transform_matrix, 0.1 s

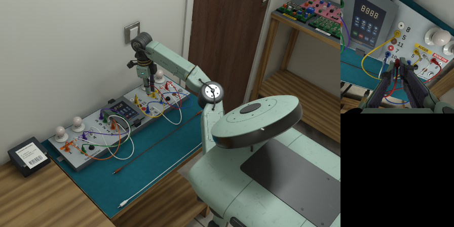R 776 -195 997, -13 -6 -99, 44 -90 -1, 11. Base. Camera -166 676 2112, 48 -52 -70, -70 -71 5
matrix: 0.887 0.444 -0.127 0.776 0.441 -0.896 -0.056 -0.195 -0.139 -0.007 -0.990 0.997; gripper: 0.011
base: 0.000 0.000 0.000

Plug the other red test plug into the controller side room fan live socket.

matrix: 0.898 0.421 -0.132 0.777 0.416 -0.907 -0.060 -0.194 -0.145 -0.001 -0.989 0.957; gripper: 0.002
